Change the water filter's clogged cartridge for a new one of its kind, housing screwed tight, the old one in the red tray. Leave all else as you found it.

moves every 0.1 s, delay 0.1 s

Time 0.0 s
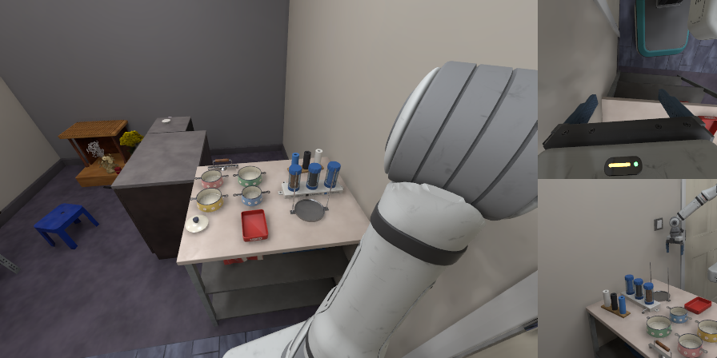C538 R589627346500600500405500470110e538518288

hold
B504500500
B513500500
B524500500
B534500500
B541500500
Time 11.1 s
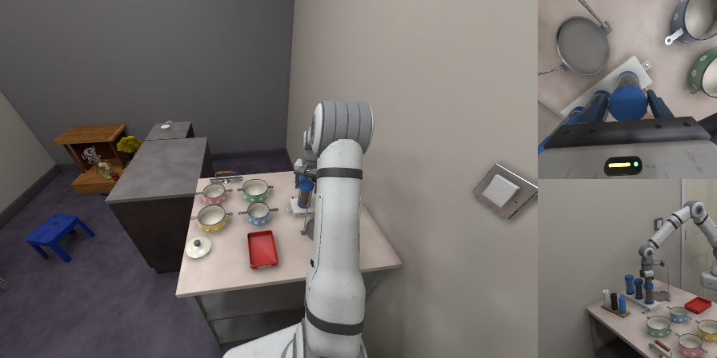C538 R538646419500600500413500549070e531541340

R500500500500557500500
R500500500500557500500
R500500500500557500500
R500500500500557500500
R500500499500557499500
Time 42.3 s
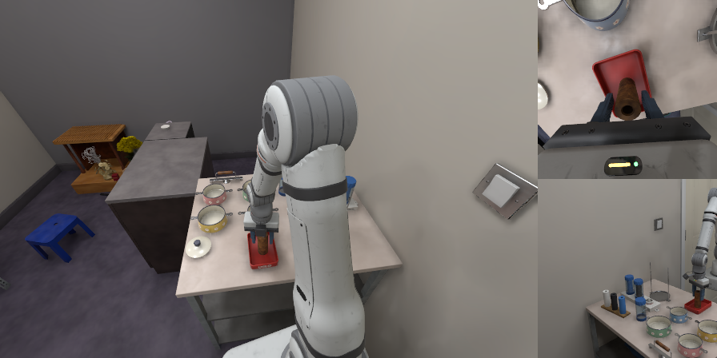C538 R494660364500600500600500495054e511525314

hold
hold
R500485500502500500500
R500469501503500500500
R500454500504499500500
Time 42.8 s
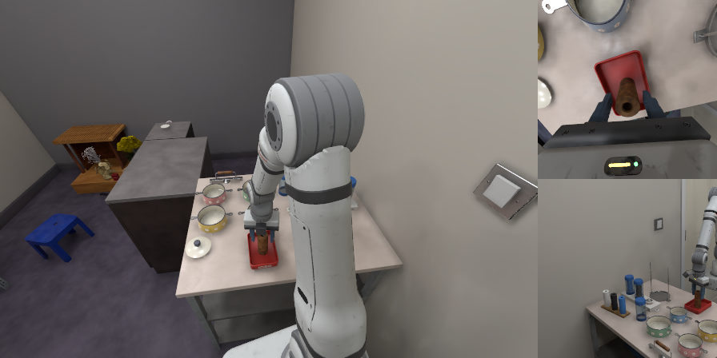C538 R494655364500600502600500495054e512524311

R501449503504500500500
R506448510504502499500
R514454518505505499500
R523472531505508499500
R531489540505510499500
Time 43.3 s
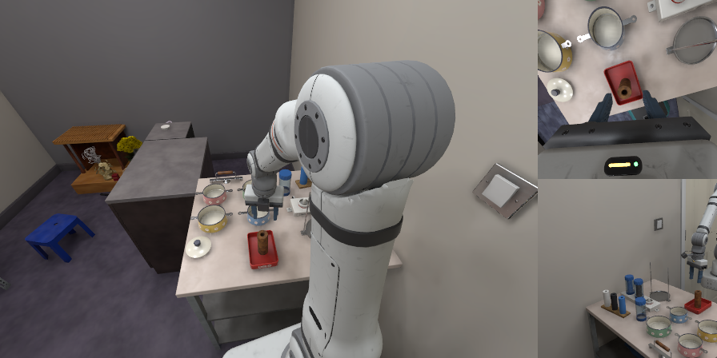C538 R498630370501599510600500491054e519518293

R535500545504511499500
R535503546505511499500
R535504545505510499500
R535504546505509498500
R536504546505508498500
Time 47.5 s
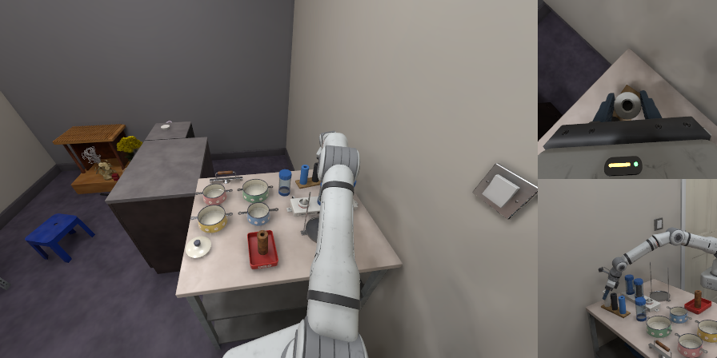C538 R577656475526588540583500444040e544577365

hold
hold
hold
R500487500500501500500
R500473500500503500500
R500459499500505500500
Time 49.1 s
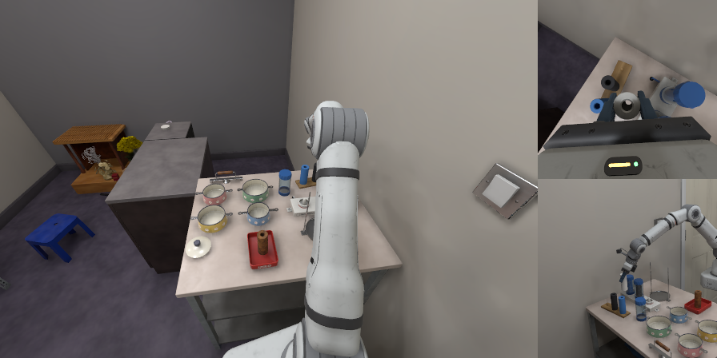C538 R559630448534588533570500429036e533545344

R471505457499503500500
R471506458499503501500
R471509460499503501500
R477516466499503500500
R483522476500503500500
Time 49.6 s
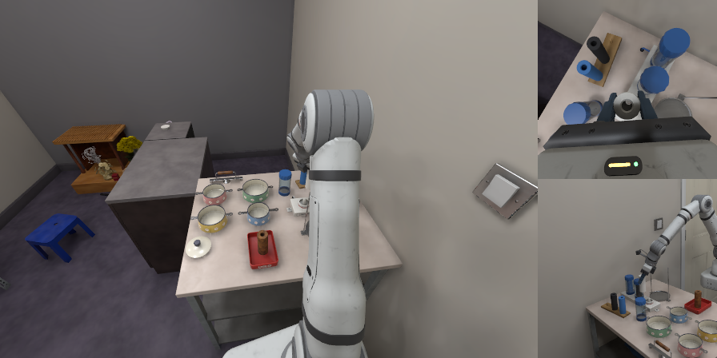C538 R544634426535588531566500425036e525533331

R491520487
R497512495500501500500
R500505499
R500501500
hold
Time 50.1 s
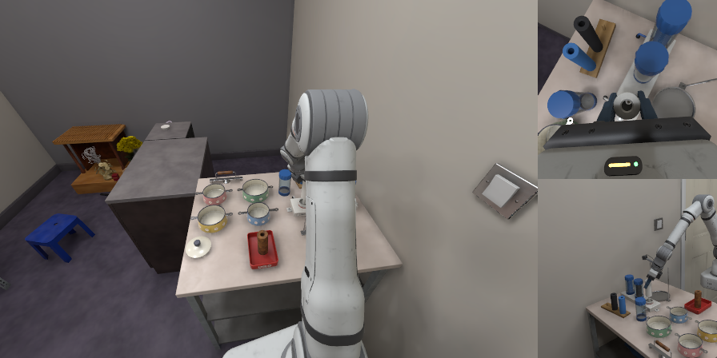C538 R541641421536588531564500423036e523533330

hold
R500506500
R500513500
R500516500
R500515500
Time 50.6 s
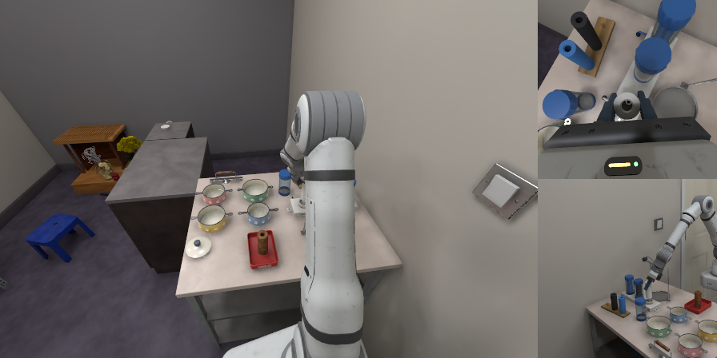C538 R541645421536588531564500423036e523534331

R500515500
R500515500
R500513499
R500510499
R500505500
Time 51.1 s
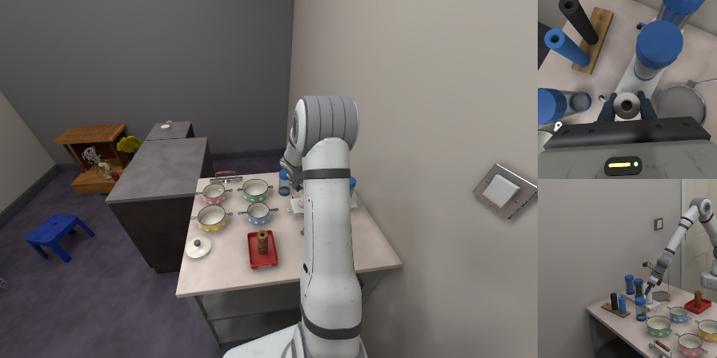C538 R541652421537588531564500423036e523537335

R500502500
hold
hold
R500501500499500501518
hold
hold
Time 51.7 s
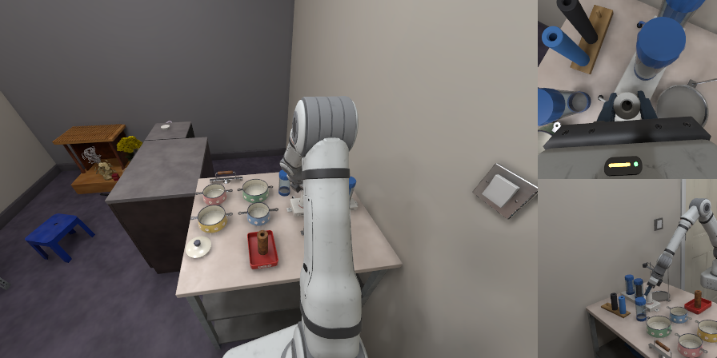C538 R541653421536588530564500423039e523538336

hold
hold
hold
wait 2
R500486499498499502500
R499470499495498505520
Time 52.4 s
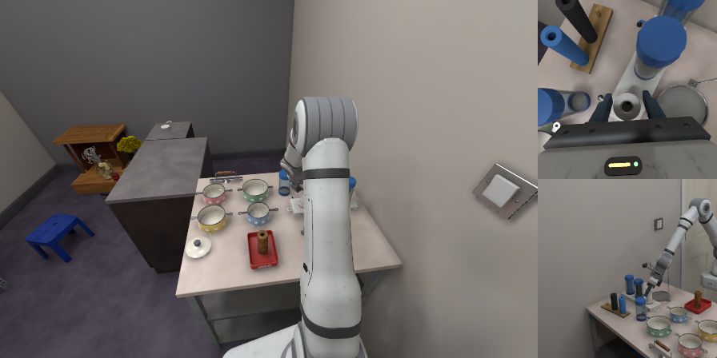C538 R541653421536589530564500423054e523538336

R497457501493497508500
R493455505491495510500
R482468518490493511500
R472485531490491511500
R467503540489489510500
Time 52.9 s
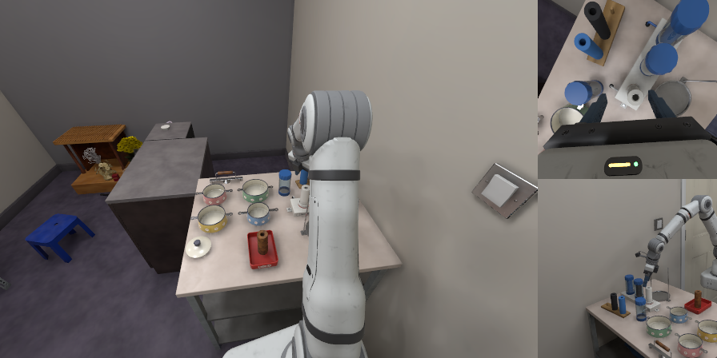C538 R535634426518597519571500429074e525534332

R467511540489489509500
R469513536490491509500
R473512531491493507500
R482508522494495505500
R490504512497497503500
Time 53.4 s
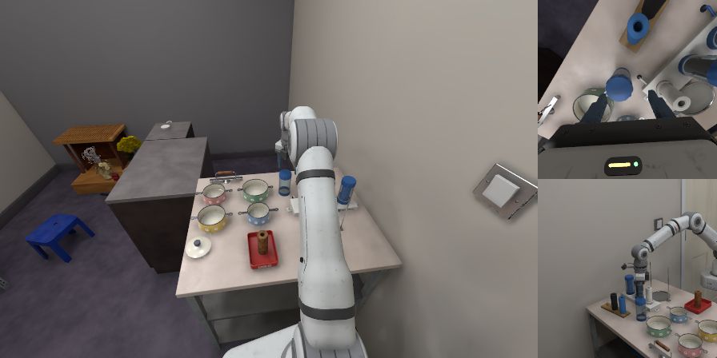C538 R519639444502600501582499442074e522554352

R497500504
R499500501
hold
hold
hold
R500509500
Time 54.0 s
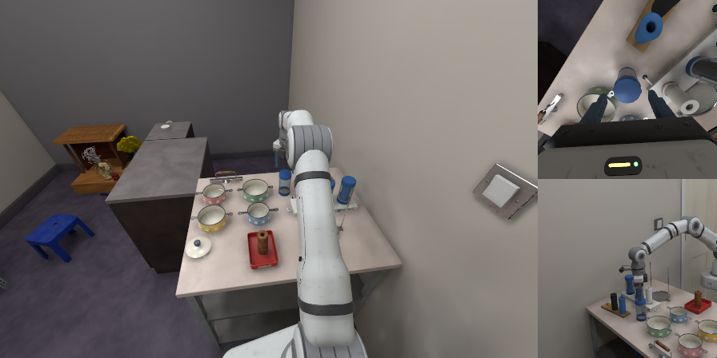C538 R518639446500600500583500444074e522559356

R500518500
R500525500
R500525500
R499524500
R499519500
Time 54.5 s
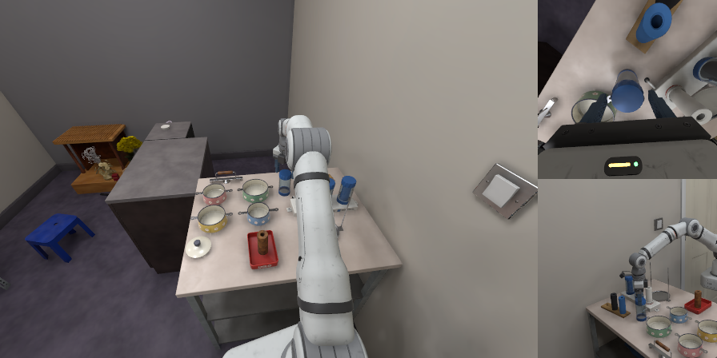C538 R518649447500600500583500444074e522562358

R500510500
hold
R500500500
R500500500500500500475
hold
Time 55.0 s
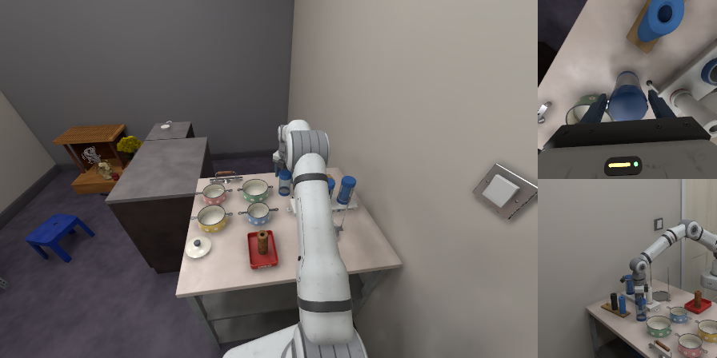C538 R518654447500600500583500444074e522564359

hold
hold
hold
hold
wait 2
R500487500500499500500
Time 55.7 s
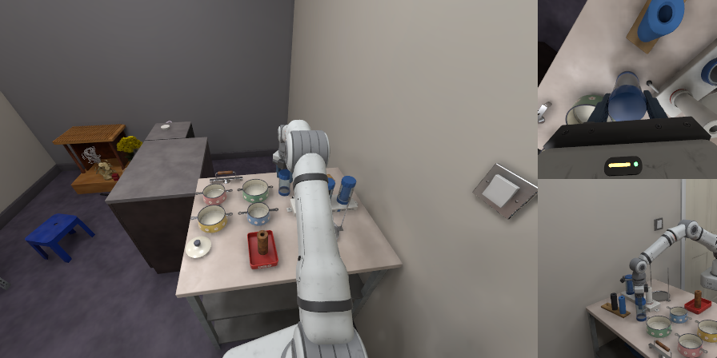C538 R518654447500600500583500444057e522564359

R500473500
R500458500500498500500
R501450499500498500500
R505448494500498500500
R510451486
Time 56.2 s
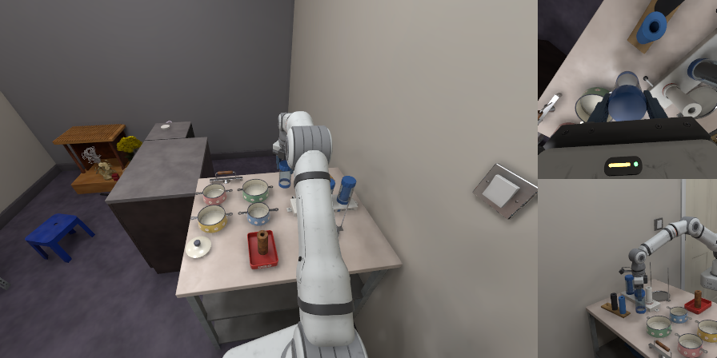C538 R518639447500600500584500446057e522559356

R518460476500501500500
R525471466
R529479461500502500500
R530484459499503500500
R528490462499504500500
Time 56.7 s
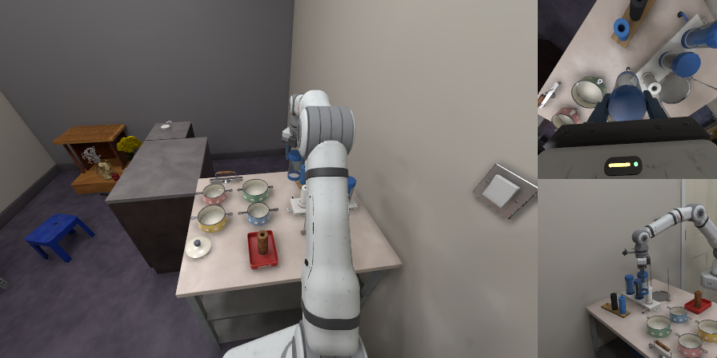C538 R528620433500600501583500445057e527542342

R524496467
R515501479500502500500
R507504491
R502504498
hold
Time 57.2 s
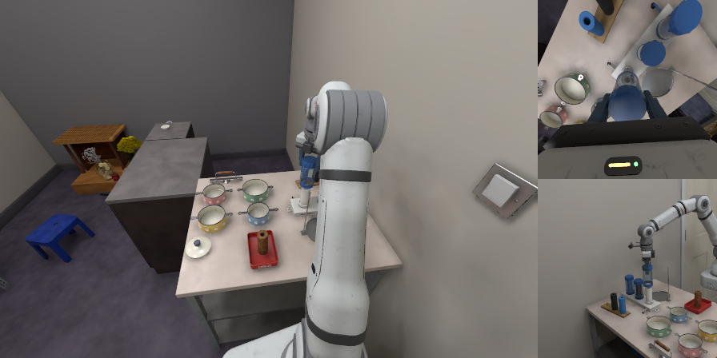C538 R538618419500600500581500441057e531533331

hold
R500500500
R500502500
R500512500
R500523500
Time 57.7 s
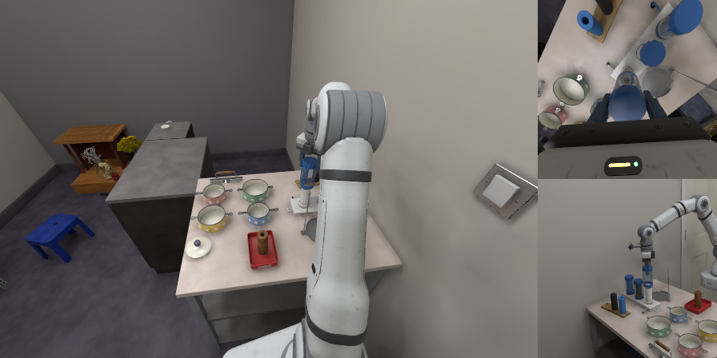C538 R538619419500600500581500441057e531534331

R500531500
R500533499
R500534499
R500533499
R500527500
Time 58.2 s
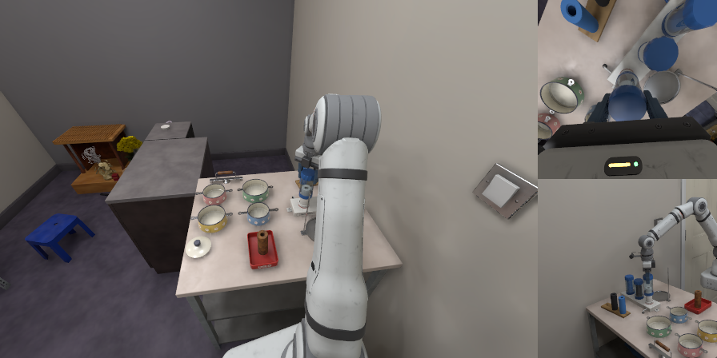C538 R538635419500600500581500441057e531537335

R500519500
R500513500
R500510499
R500506499
hold
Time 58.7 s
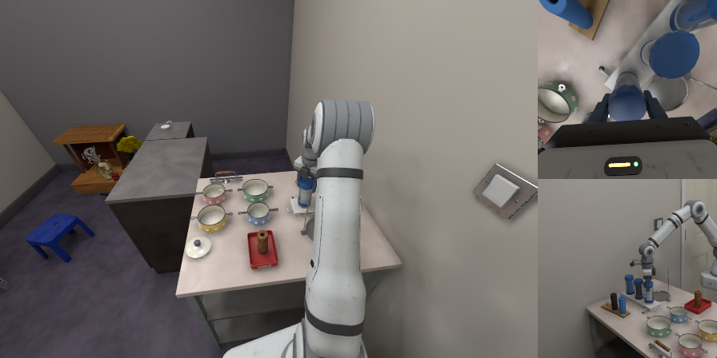C538 R538645419500600500581501441057e531540339

hold
R502502500499518500500
R502502500499536500500
R502502500499548499500
R502502500499554499500
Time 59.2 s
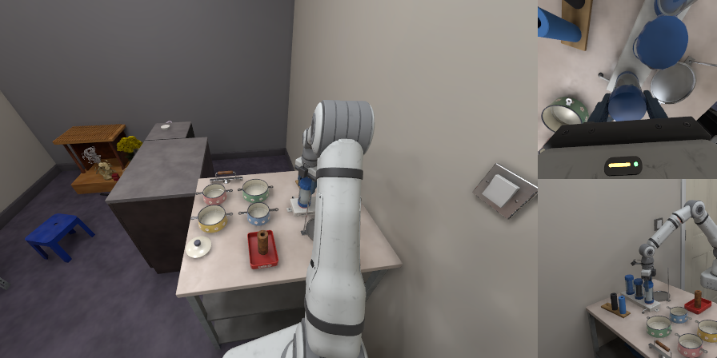C538 R538645419500600501557501418057e532540339

R502502500499557500500
R502502500499558500500
R502502500499558500500
R502502500499558500500
R502502499500558500500
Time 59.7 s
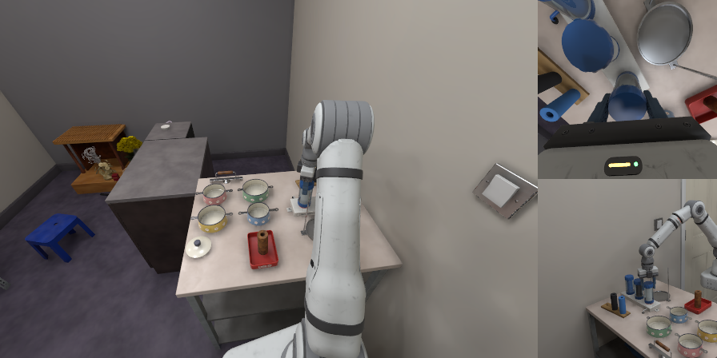C538 R538645419500600500459500409057e531540339

R502502499500558500500
R502502499500558500500
R502502499500558500500
R502502499500558500500
R501502499500558500500
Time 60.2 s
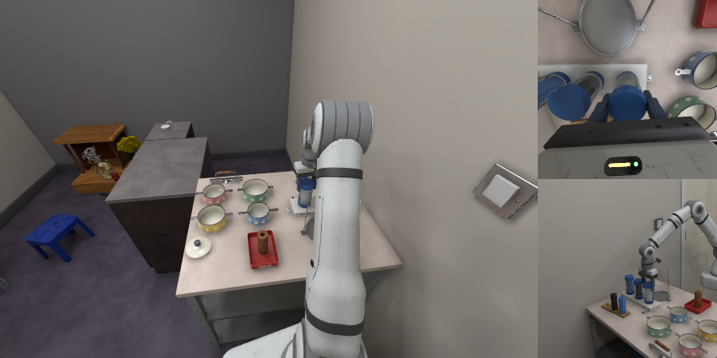C538 R538645419500600500401500489057e531540339

R501502499500558500500
R501502499500558500500
R501502500500558500500
R501502500500558500500
R501502500500558500500
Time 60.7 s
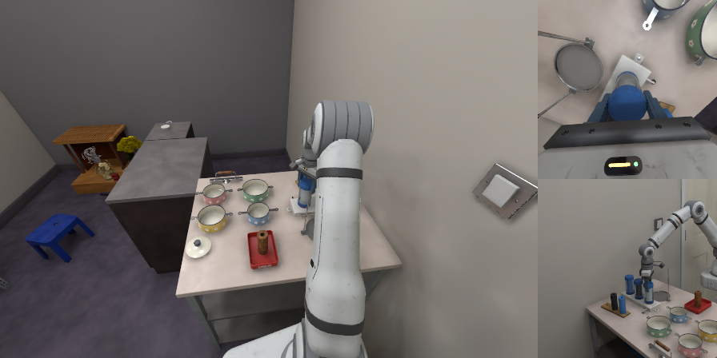C538 R538645419500600500441500580057e531540340

R501502500500558500500
R501502500500558500500
R501502500500557499500
R501502500500551499500
R501501500500542499500
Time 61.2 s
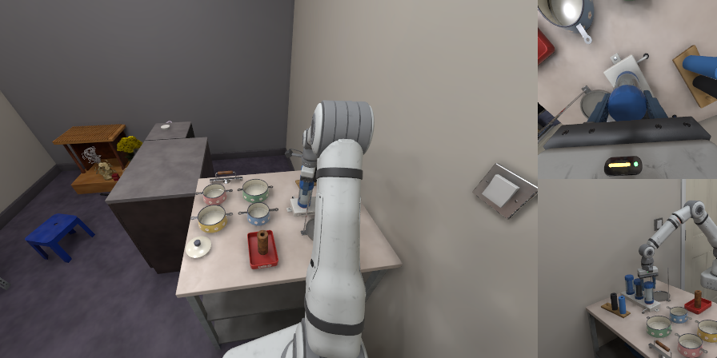C538 R538645419500600500538500592057e531540340

R501501500500525499500
R501501500500510499500
hold
hold
R501501500500500500513
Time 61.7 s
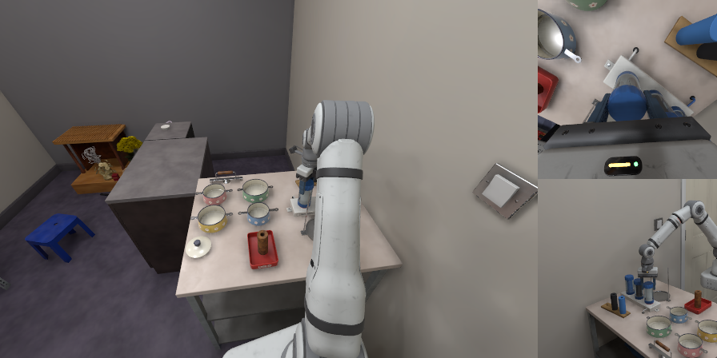C538 R538645419500600500564500577057e531540339

hold
R501501500
hold
R500500500500498499500
R500500500500488500500
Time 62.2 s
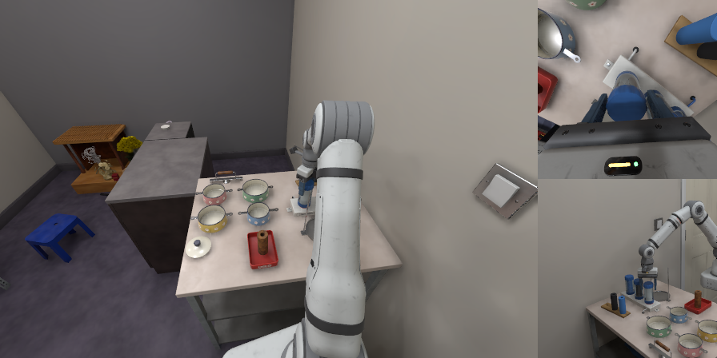C538 R538646419500600500564500577070e532540339

R500499500500475500500
R500499500500460500500
R500499500500449500500
R500500500500445500500
R500500500500444500500
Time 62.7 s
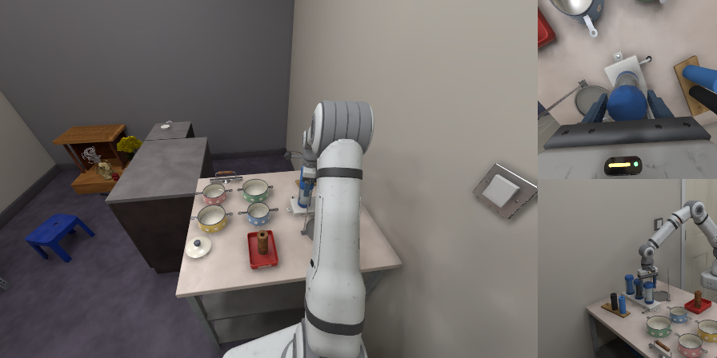C538 R538646419500600500505500600070e531540339

R500500500500444500500
R500499500499444500500
R501499500499443500500
R500500500500443500500
R500500499500444501500
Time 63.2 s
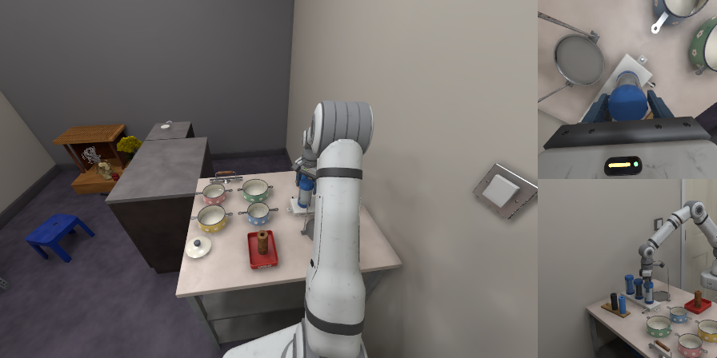C538 R539646419500600500417500556070e531541340

R500500499500444500500
R500499500500444500500
R500499500500443500500
R500499500500443500500
R500500500500444500500
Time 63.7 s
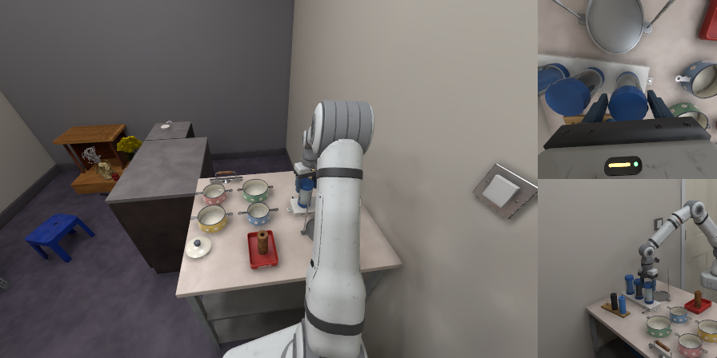C538 R538645419500600500410500457070e531540339

R500500500500444500500
R500500500500444500500
R500500500500443500500
R500500500500443500500
R500500500500444500500
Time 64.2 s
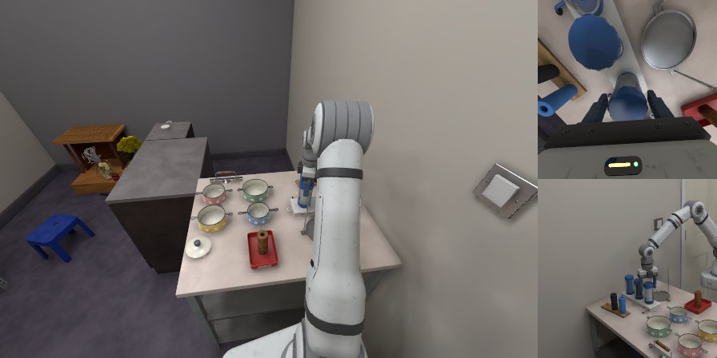C538 R538646419500600500490500400070e531540339

R500499500500446500500
R500499500500454500500
R500499500500465500500
R500500499500481500500
hold
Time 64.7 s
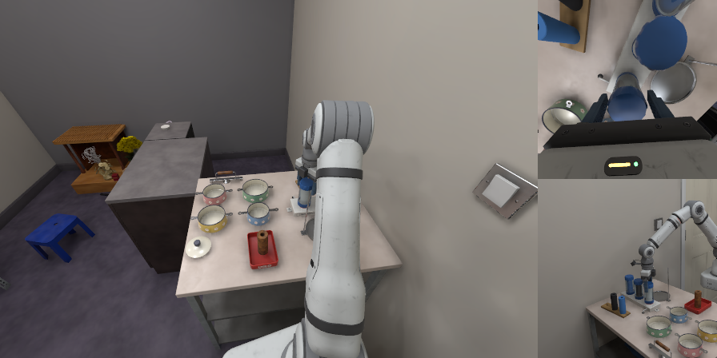C538 R538645419500600500565500424070e531540339

R500500500500499500500
R500500500500500500479
R500500500
hold
hold
hold
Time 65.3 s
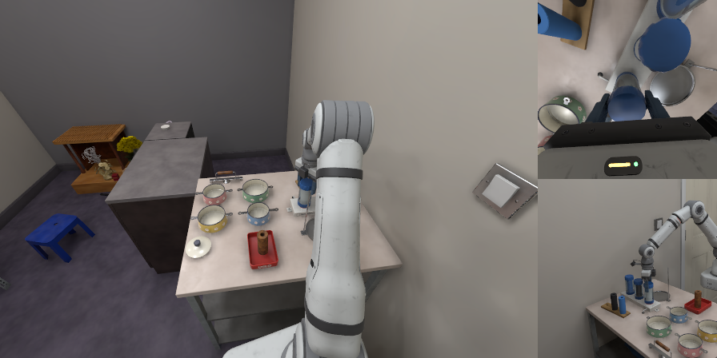C538 R538645419500600500567500426058e531540339

hold
R501500499500503500500
R501500499500518500500
R501500499500534500500
R501500500500547500500
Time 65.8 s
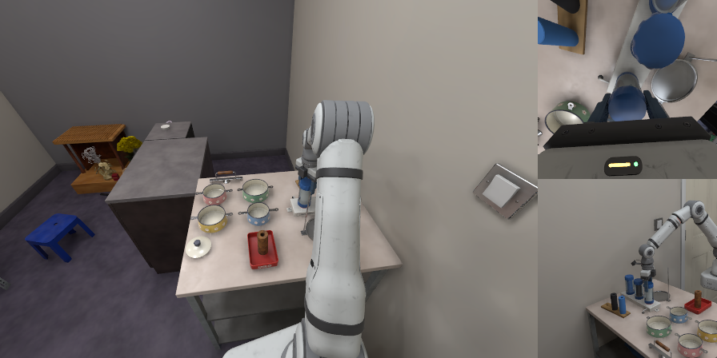C538 R538646419500600500553500415057e531540339

R501500500500554500500
R501500500500557500500
R501500500500558500500
R501500500500558500500
R501500500500557500500
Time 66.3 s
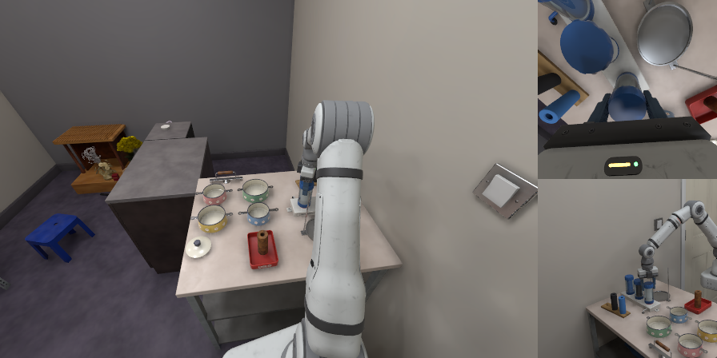C538 R538646419500600500459500409057e532540339

R501500500500557500500
R501500501500558500500
R501500501500558499500
R501500501500558499500
R501500501500557499500
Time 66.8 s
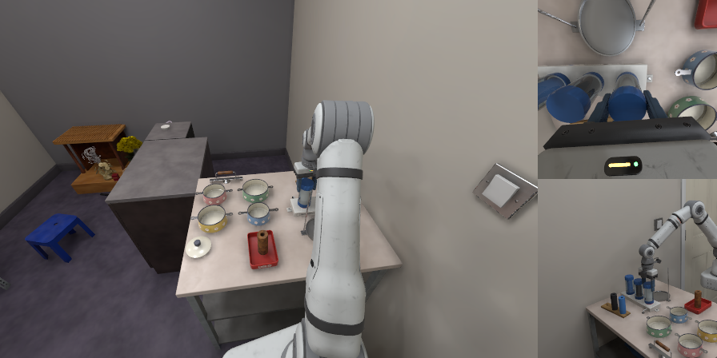C538 R538646419500600500401500490057e531540340

R502500501500557499500
R502500501500558499500
R502500501500558499500
R502500501500557499500
R502500501500557499500
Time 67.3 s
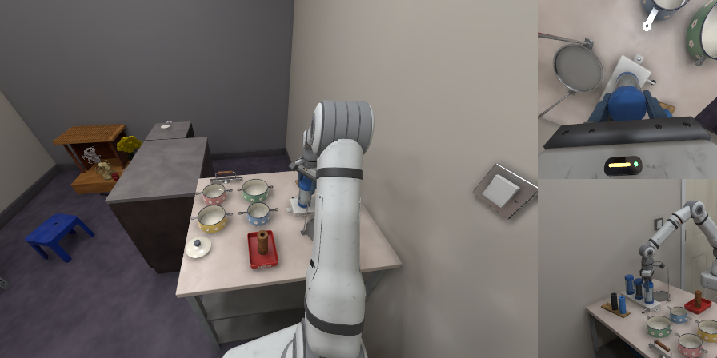C538 R538646419500600500441499581057e531540339

R502500500500558499500
R502500500499558500500
R503500500499558500500
R502500500499556500500
R502500500499551500500
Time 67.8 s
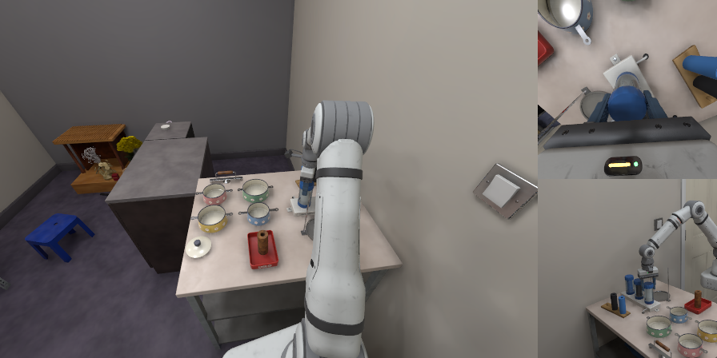C538 R538646419500600501540500592057e532540339

R502500499499542500500
R502500499499525500500
hold
R502500499499502500500
hold
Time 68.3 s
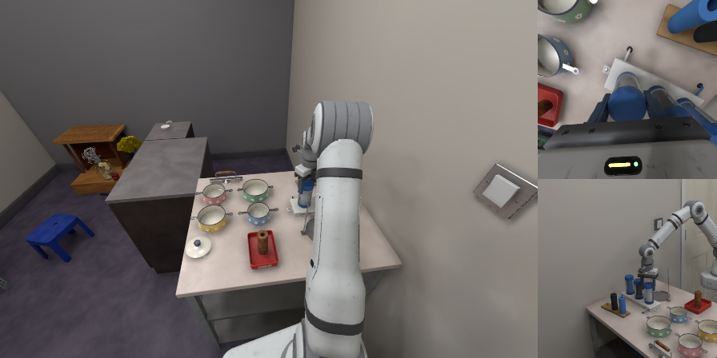C538 R538646419500600501579500562057e531540339

hold
R502500499499500500513
hold
hold
hold
R500499500500497500500
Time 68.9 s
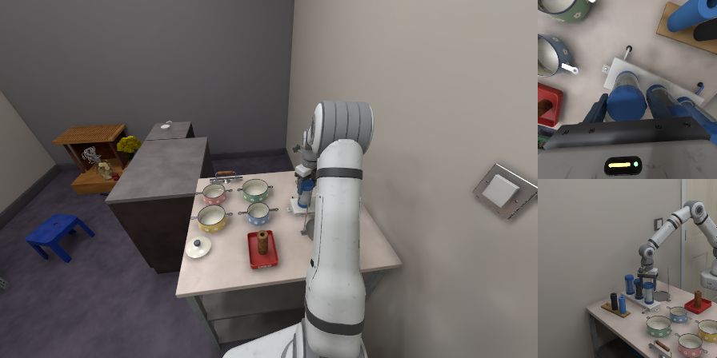C538 R538646419500600500579500561070e531541340

R500499500500483500500
R500500500500467500500
R500500500500453500500
R500500500500446500500
R500499500500444500500
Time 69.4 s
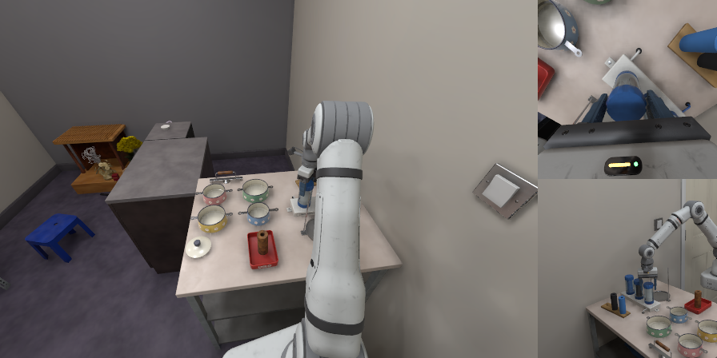C538 R539646419500600500546500589070e531541340

R500500500500443500500
R500500500500443500500
R500500499500443500500
R500499500499443500500
R500499500499443500500
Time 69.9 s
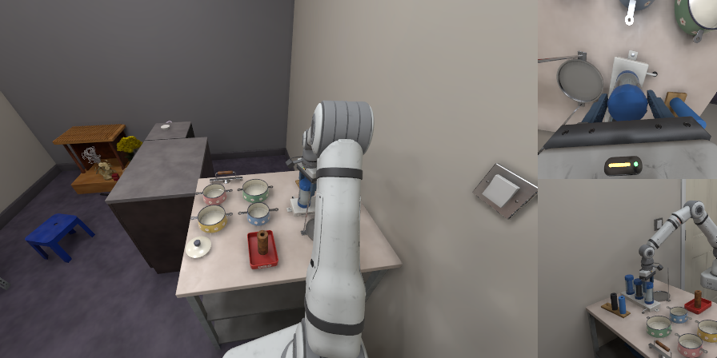C538 R538646419500600500447500585070e531540339

R500500500500443501500
R500500499500443501500
R500500500500443500500
R500500500500443500500
R500500500500443500500
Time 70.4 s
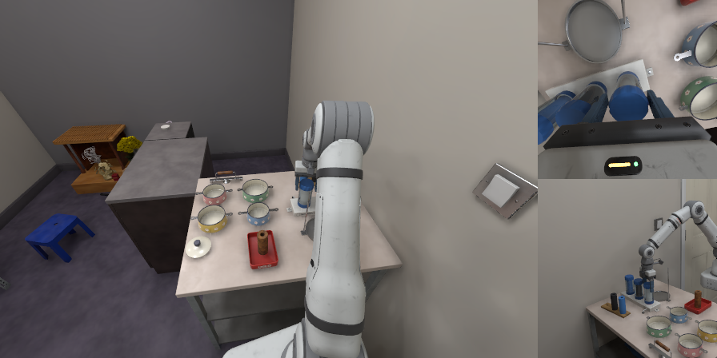C538 R538646419500600500400500498070e531541340

R500499500500443500500
R500500500500443500500
R500500500500443500500
R500500500500443500500
R500499500500443500500
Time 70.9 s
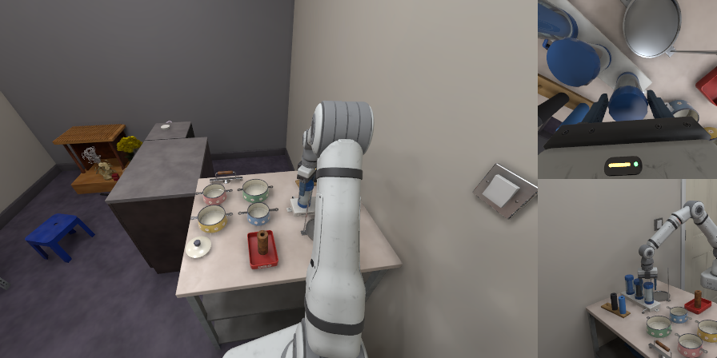C538 R538646419500600500452500412070e531541340

R500500500500443500500
R500500500500444500500
R500500499500449500500
R500499499500457500500
R500499500500475500500
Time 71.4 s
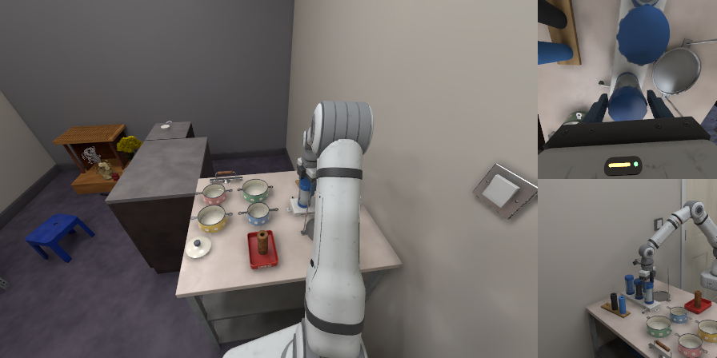C538 R538646419500600500548500412070e531541340

R500500500500491500500
hold
R500500500500500500479
hold
hold
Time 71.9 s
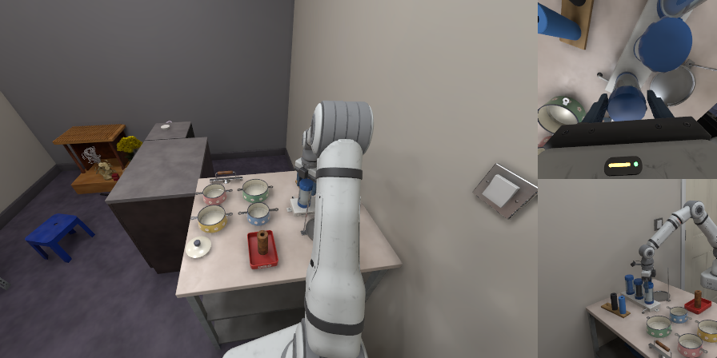C538 R538646419500600500567500426070e531541340

hold
hold
hold
R501500499500503500500
R501500499500518500500
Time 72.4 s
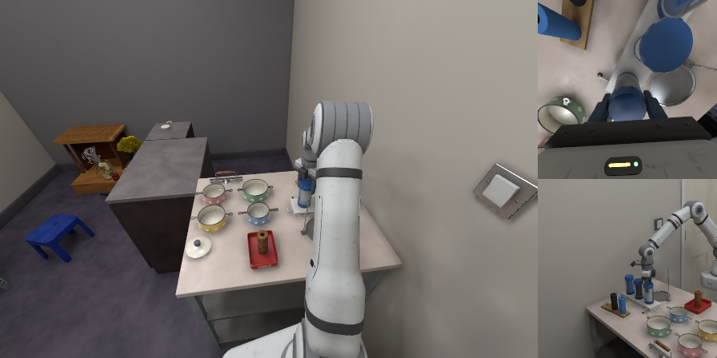C538 R538646419500600500567500425057e531541340

R501500499500534500500
R501500499500547500500
R501500500500554500500
R500500500500557500500
R500500500500558500500
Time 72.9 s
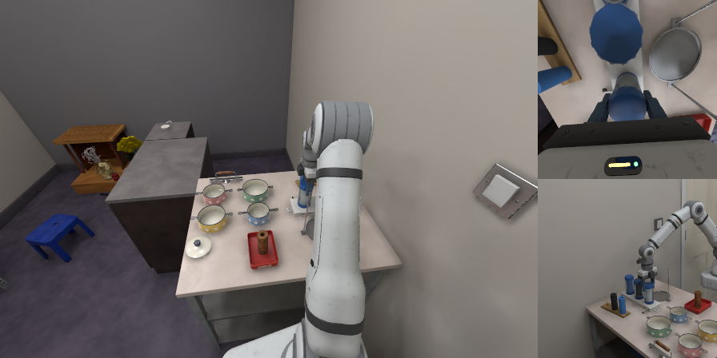C538 R538646419500600500499500400057e532541340

R500500500500558500500
R501500500500557500500
R501500501500557499500
R501500501500557499500
R501500501500557499500
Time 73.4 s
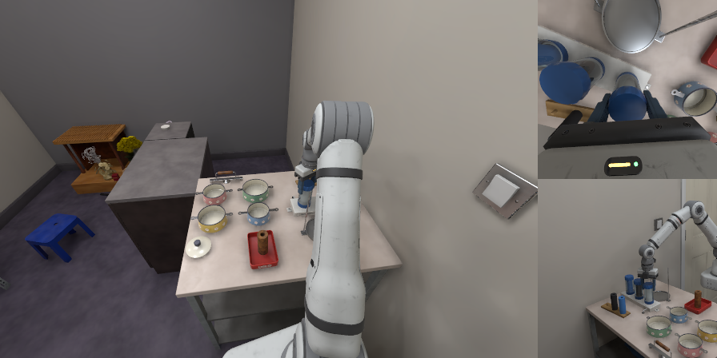C538 R538646419500600500413500451057e532541340

R501500501500557499500
R501500501500557499500
R502500501500557499500
R502500501500557499500
R502500501500557499500
